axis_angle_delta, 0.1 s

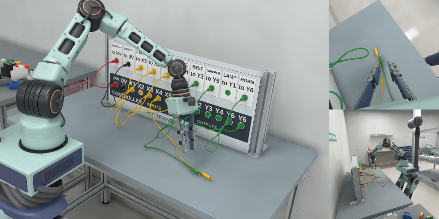R 406 -322 104, -13 -32 -94, -93 36 1, 27. Base. Camera -715 -863 796, 79 46 -41, 52 -85 6

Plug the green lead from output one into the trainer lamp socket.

position: 0.5 -2.1 -3.3; rotation: -0.11 -0.09 -0.99 3.5
base: 0.0 0.0 0.0
